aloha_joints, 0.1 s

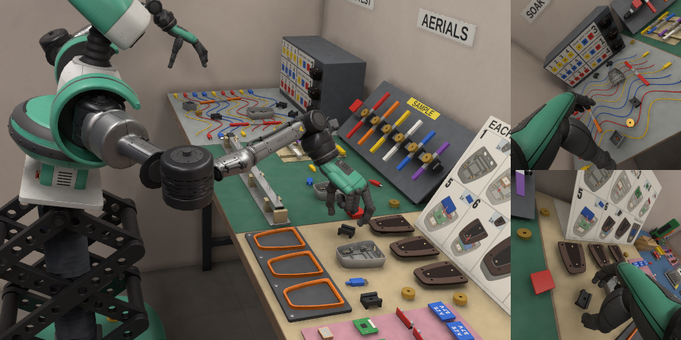R joints 94 66 -77 100 50 -87 79, 594 -389 51, 0 0 -100, 69 -73 0, 56, tips 15 11 124, 24 82 125, 6 83 125, -10 40 66, -21 39 60. L joints 110 113 -73 115 96 -75 2, 398 502 172, 0 0 -100, -100 0 0, 96, tips 15 12 123, 21 -106 124, 4 -106 125, -13 -107 122, -28 -104 102. Torso joints 156. Base. Camera 64 -1384 670, 27 86 -42, 96 -28 4
[1.917, 1.978, -1.267, 2.000, 1.679, -1.303, 0.041, 1.00, 0.015, 0.012, 0.123, 0.021, -0.106, 0.124, 0.004, -0.106, 0.125, -0.013, -0.107, 0.122, -0.028, -0.104, 0.102, 1.639, 1.157, -1.348, 1.744, 0.877, -1.525, 1.381, 0.58, 0.015, 0.011, 0.124, 0.024, 0.082, 0.125, 0.006, 0.083, 0.125, -0.010, 0.040, 0.066, -0.021, 0.039, 0.060, 0.156, 0.000, 0.000, 0.000]

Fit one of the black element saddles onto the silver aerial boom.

[1.916, 1.976, -1.266, 2.001, 1.677, -1.303, 0.043, 1.00, 0.015, 0.012, 0.123, 0.021, -0.106, 0.124, 0.004, -0.106, 0.125, -0.013, -0.107, 0.122, -0.028, -0.104, 0.102, 1.637, 1.156, -1.349, 1.743, 0.875, -1.522, 1.383, 0.51, 0.015, 0.017, 0.124, 0.024, 0.077, 0.125, 0.006, 0.078, 0.125, -0.010, 0.041, 0.066, -0.021, 0.039, 0.060, 0.156, 0.000, 0.000, 0.000]
